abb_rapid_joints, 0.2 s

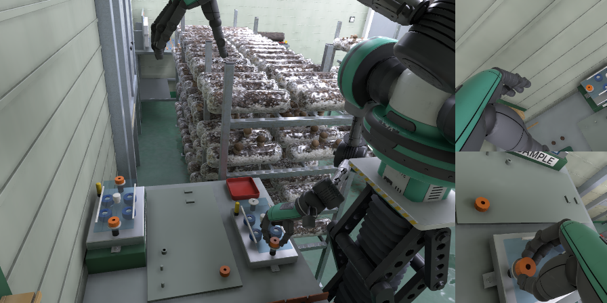R joints -11 8 -46 117 -39 -98 79, 291 -59 86, 1 2 -100, 77 -64 -1, 19, tips 15 29 125, 24 64 125, 6 63 125, -10 43 56, -22 42 51. L joints 121 5 -86 61 -97 91 -124, 533 -49 606, 0 0 -100, -100 0 0, 96, tips 15 12 123, 21 -106 124, 4 -106 125, -13 -107 122, -28 -104 102. Torso joints 448. Base. Camera 603 526 720, -22 -85 -48, -97 22 6
T_ROB_R: MoveAbsJ [-10.8,8.4,-46.1,117.2,-39.0,-97.9,79.3], vmax, fine, tool0;
T_ROB_R: g_MoveTo 19.4;
T_ROB_R: Set_thumb [15.5,29.0,124.6];
T_ROB_R: Set_index [23.9,64.0,125.4];
T_ROB_R: Set_middle [5.9,62.7,124.7];
T_ROB_R: Set_ring [-10.1,43.4,55.7];
T_ROB_R: Set_little [-21.9,42.2,51.2];
T_ROB_L: MoveAbsJ [121.1,5.3,-85.7,61.3,-97.1,90.5,-124.4], vmax, fine, tool0;
T_ROB_L: g_MoveTo 96.0;
T_ROB_L: Set_thumb [15.0,12.0,123.1];
T_ROB_L: Set_index [21.1,-105.7,124.2];
T_ROB_L: Set_middle [4.0,-106.2,125.3];
T_ROB_L: Set_ring [-12.6,-106.9,121.5];
T_ROB_L: Set_little [-28.1,-104.4,102.2];
Set_torso [447.8];
Set_base [0.0,0.0,0.0];

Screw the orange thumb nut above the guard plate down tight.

T_ROB_R: MoveAbsJ [-10.6,13.9,-46.7,120.3,-34.1,-92.4,72.3], vmax, fine, tool0;
T_ROB_R: g_MoveTo 4.4;
T_ROB_R: Set_thumb [16.5,41.0,121.6];
T_ROB_R: Set_index [22.9,58.0,123.4];
T_ROB_R: Set_middle [5.9,58.7,123.7];
T_ROB_R: Set_ring [-10.2,43.7,55.4];
T_ROB_R: Set_little [-21.2,41.5,52.0];
T_ROB_L: MoveAbsJ [121.0,5.1,-85.7,61.0,-97.1,90.5,-124.4], vmax, fine, tool0;
Set_base [-0.1,-0.1,0.0];
